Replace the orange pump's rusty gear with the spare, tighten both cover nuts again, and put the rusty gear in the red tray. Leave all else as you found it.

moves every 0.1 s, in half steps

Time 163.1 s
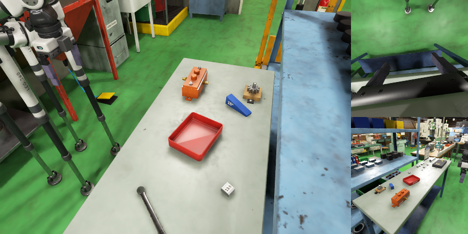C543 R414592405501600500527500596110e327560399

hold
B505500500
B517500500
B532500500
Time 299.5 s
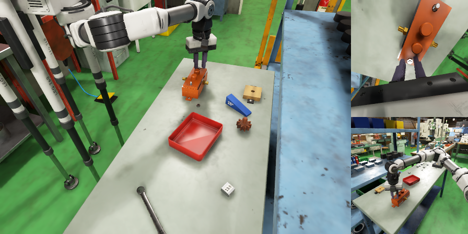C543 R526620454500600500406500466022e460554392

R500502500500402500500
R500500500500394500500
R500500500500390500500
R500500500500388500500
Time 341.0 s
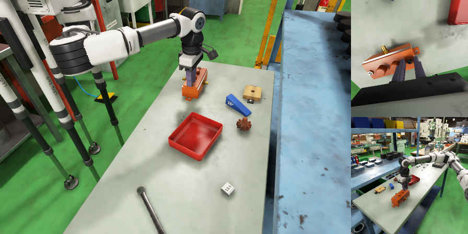C543 R515620426500600500455500411022e438563378

R500500500500388502500
R500500500502388501500
R500500500502388500500
R500500500500390500500
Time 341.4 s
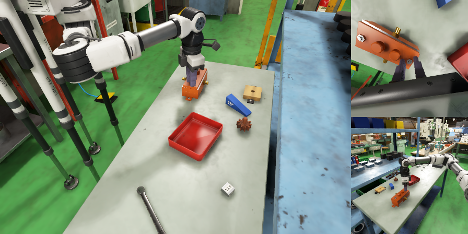C543 R515620426500600500545500411022e439567378

R500500500500390500500
R500500500500388500500e506526499
R500500500500388500500
R500500502500388502500
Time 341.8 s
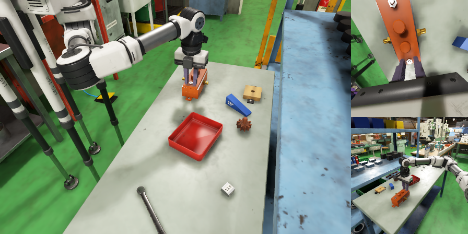C543 R515620426501600500596499472022e439572377

R500500500500390502500
R500500500500390502500
R500500500500388500500
R500500500500388500500e498490500
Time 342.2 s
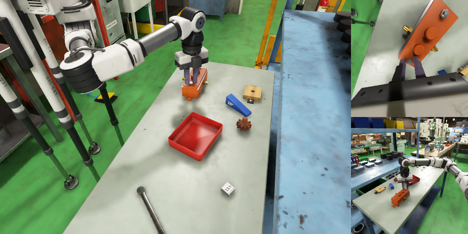C543 R515620426500600500586500551022e440575377

R500500500500388502500e498484500
R500500500500388502500
R500500500500390500500
R500500500502396500500
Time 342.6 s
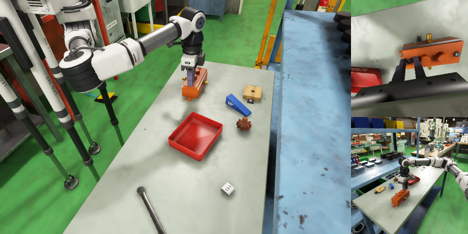C543 R515620426500600500521500598022e440574377

R500500500500408502500
R500500500500444502500
R500500500500480500500
hold
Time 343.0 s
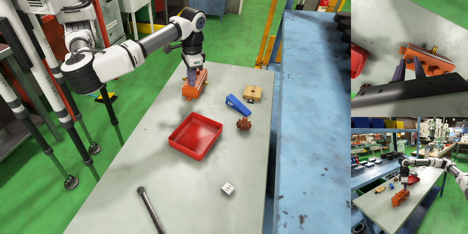C543 R515620426500600500477500597022e440575377

R500500500500500500487
hold
hold
hold
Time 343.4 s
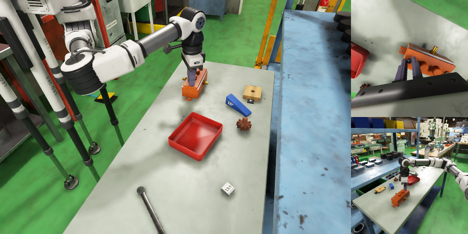C543 R515620426500600500477500597012e440575377

R500500500500500500495
hold
hold
R500500500500500500504
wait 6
R500500500500540500500
R500500500500580500500
R500500500500600500500
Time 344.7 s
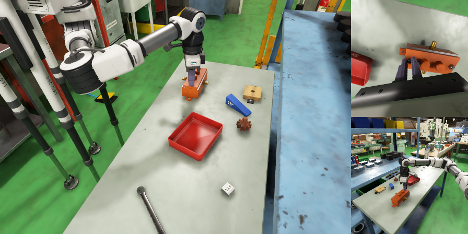C543 R515620426500600500505500600012e440574377

R500500500498606499500
R500500502498610499500
R499500502500612500500
R500500502500612500500
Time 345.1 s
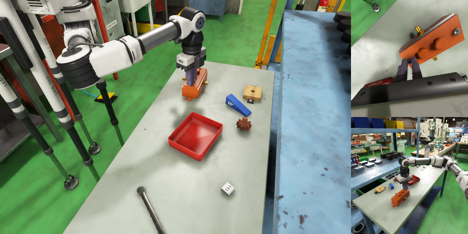C543 R515620426500600500576500565012e439570377

R500500502500610500500
R500500502500610498500
R500502502500612498500
R500502502500612498500
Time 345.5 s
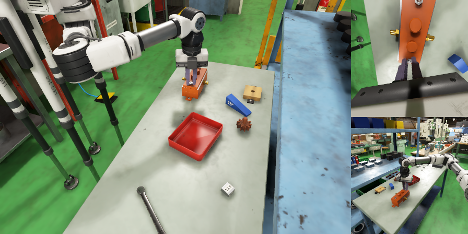C543 R515620426500600499599500489012e439566378

R500502502500612498500
R500502502500610498500
R500502502500610500500
R500502502500612500500
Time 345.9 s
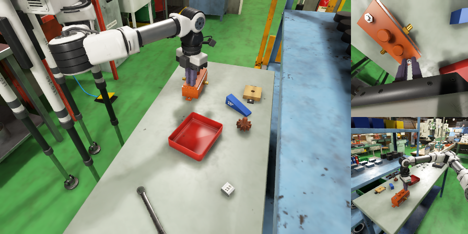C543 R515620426500600500560500420012e438561379

R502502501500612498500e497482505
R502502501500612498500
R502502501500612498500
R502502501500610498500
